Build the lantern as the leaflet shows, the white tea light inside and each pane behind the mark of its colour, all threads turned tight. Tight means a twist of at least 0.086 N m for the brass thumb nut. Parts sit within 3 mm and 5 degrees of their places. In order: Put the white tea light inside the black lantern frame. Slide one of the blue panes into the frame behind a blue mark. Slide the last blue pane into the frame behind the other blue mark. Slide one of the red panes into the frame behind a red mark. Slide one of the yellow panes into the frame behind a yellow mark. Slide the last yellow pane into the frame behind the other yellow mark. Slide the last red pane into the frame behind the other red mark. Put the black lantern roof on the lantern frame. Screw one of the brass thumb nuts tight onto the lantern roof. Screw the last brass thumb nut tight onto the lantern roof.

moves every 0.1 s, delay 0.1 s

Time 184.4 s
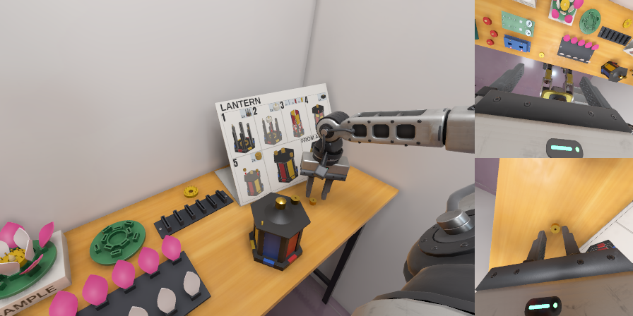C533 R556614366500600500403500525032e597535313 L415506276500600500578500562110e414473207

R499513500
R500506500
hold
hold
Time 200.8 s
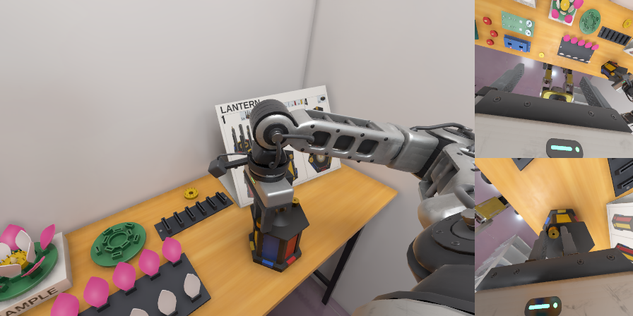C533 R512592325500600500473500596027e583551323 L415508276500600500578500562110e414475207

R500501500500477500500
R500500500500457500500
R500500500500448500500
R500500500500446500500
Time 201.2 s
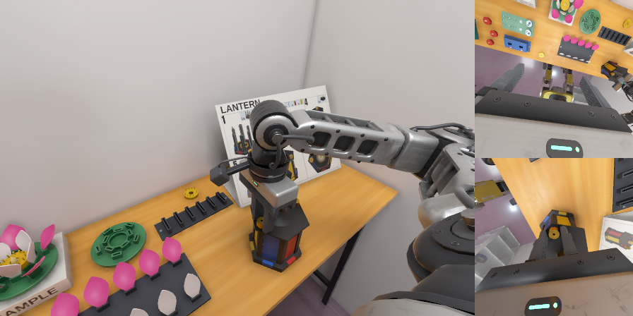C533 R513592325500600500443500582027e583551323 L415508276500600500578500562110e414475207

R500500500500446499500
R500500500500446499500
R499500500500446500500
R500500500500446501500
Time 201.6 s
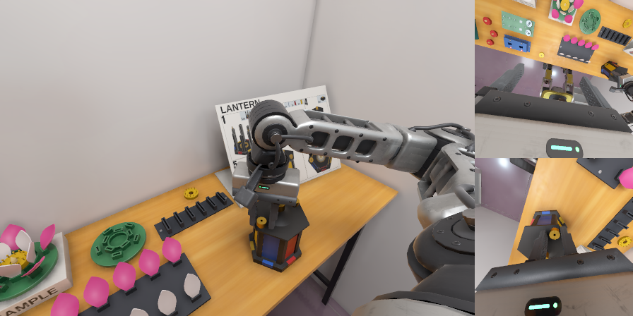C533 R512592325501600500400501505027e583551323 L415508276500600500578500562110e414475207

R500500500500446500500
R500500500500446500500
R499500500500446500500
R500499500500446500500
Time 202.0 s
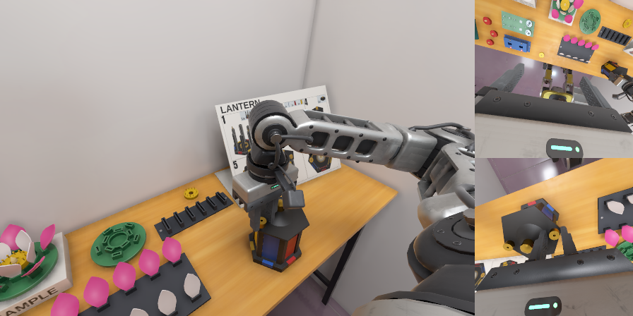C533 R512592325500600500428500431027e583551323 L415508276500600500578500562110e414475207

R500499500500446500500
R500500500500446500500
R500500500500446500500
R500500500500446500500
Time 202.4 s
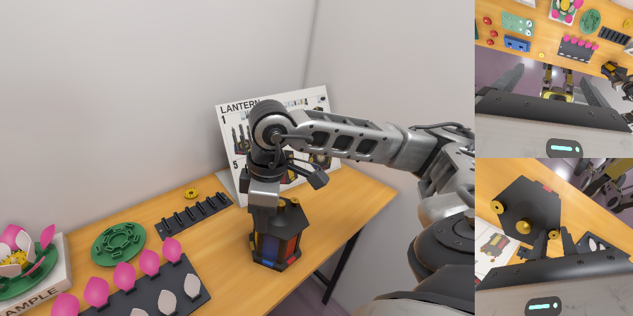C533 R512592325500600500500500400027e583551323 L415508276500600500578500562110e414475207

R500500500500446500500
R500500500500446500500
R500500500500446500500
R500500500500446500500
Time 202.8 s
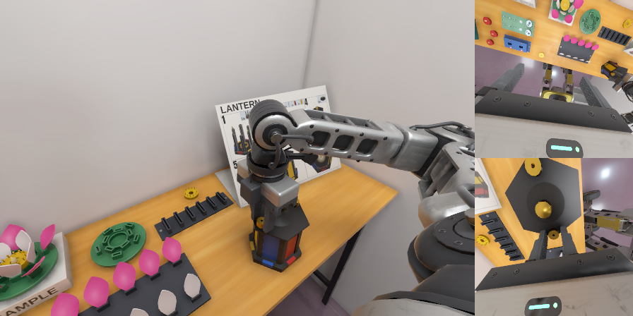C533 R512592325500600500573500431027e583550323 L415508276500600500578500562110e414475207

R500500500500446500500
R500501500500446500500
R500501500500446500500
R501500500500446500500
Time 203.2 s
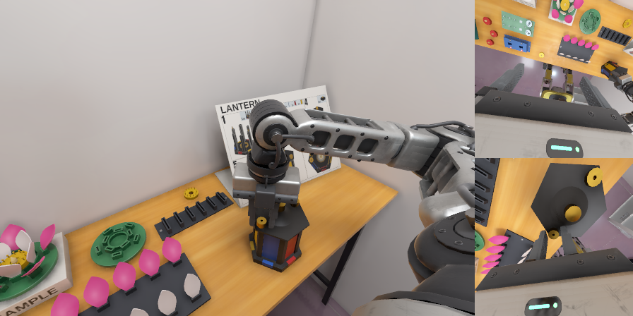C533 R512592325500600500600500505027e584550323 L415508276500600500578500562110e414475207

R501500500500446500500
R500500500500446500500
R500500500500446499500
R500500500500450499500
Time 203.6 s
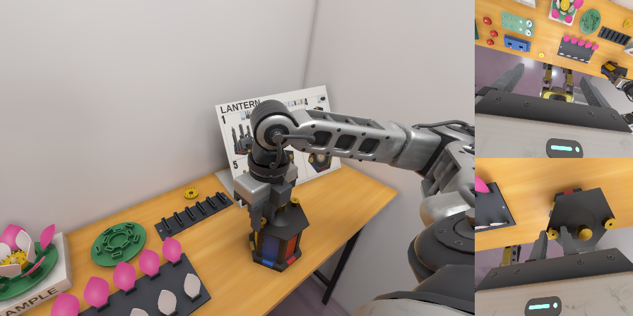C533 R512592325500600500565500576027e584550323 L415508276500600500578500562110e414475207

R500500500500469500500e499495501
R500500500500489500500
R500499500500498500500
R500500500500500500473
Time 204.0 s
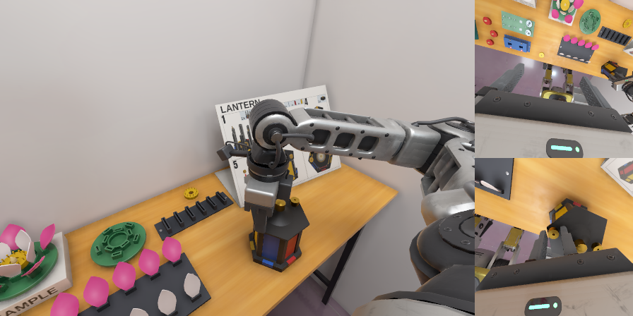C533 R513592325500600500532500595027e584548323 L415508276500600500578500562110e414475207

hold
hold
hold
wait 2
R500500500500522500500
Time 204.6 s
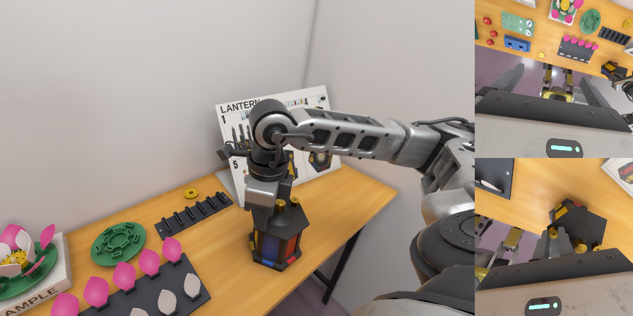C533 R512592325500600500532500595018e584548323 L415508276500600500578500562110e414475207

R500500500500545500500
R500500500500553500500
R500500501500554500500
R500500501500554500500
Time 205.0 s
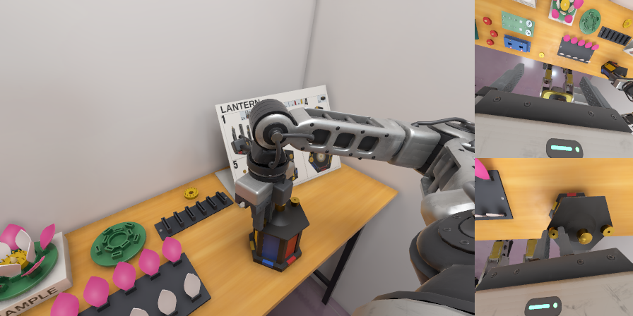C533 R512592325500600500575500566018e584549323 L415508276500600500578500562110e414475207

R500500501500554500500
R500501501500554500500
R501501501500554500500
R501501501500554500500
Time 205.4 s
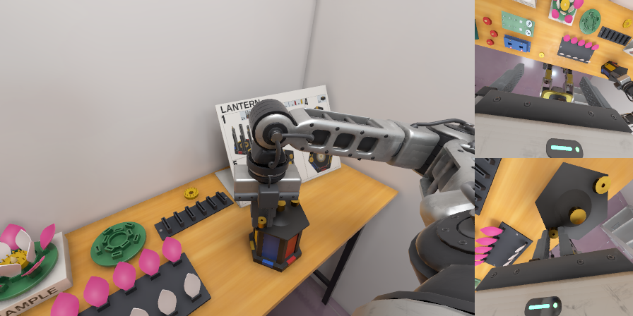C533 R512592325500600500598500481018e583549323 L415508276500600500578500562110e414475207

R501501501500554500500
R501501501500554499500
R502501501500554499500
R502501501500554500500
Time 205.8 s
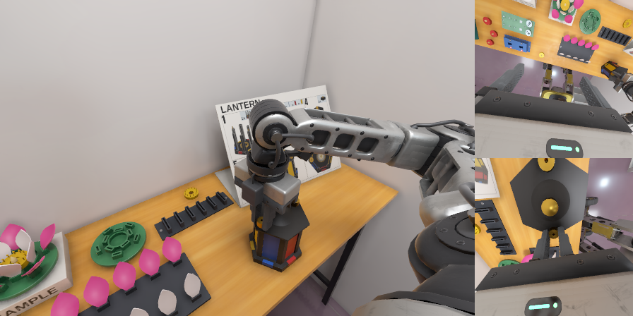C533 R512592325500600500562500422018e583550323 L415508276500600500578500562110e414475207

R502501500500554499500
R502501500500554499500
R502501501500554499500
R502501500500554499500
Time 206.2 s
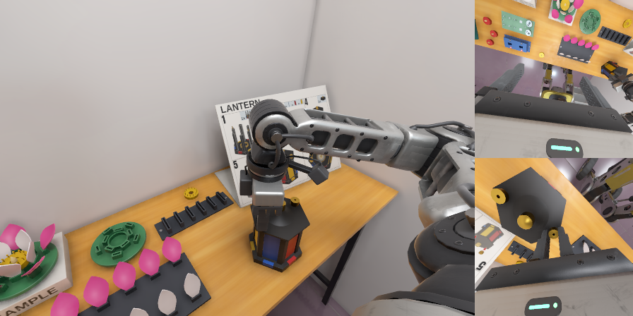C533 R512592325499600500486500401018e583550323 L415508276500600500578500562110e414475207

R501501500500555499500
R501501500500554499500
R501501500500554500500
R501501500500554500500
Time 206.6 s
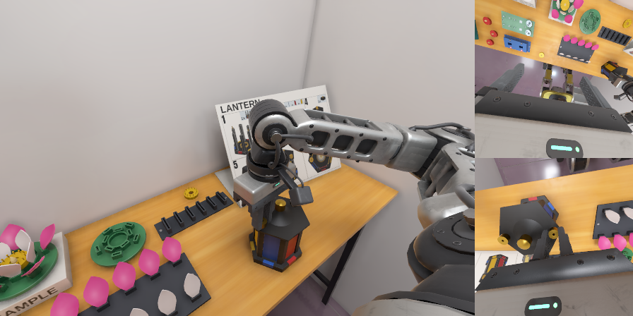C533 R512592325500600500413500450018e583551323 L415508276500600500578500562110e414475207

R501501499500554500500
R501501499500554500500e500498500
R500501499499554500500
R500501499499554500500
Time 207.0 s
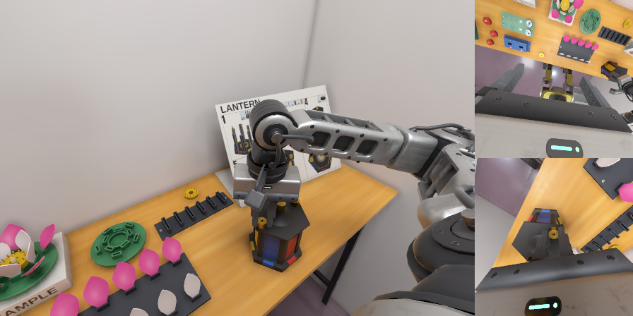C533 R512592325500600501404500529018e583551323 L415508276500600500578500562110e414475207

R500501499499554500500
R500501500500554500500
R499501500500550500500
R499501500500531500500
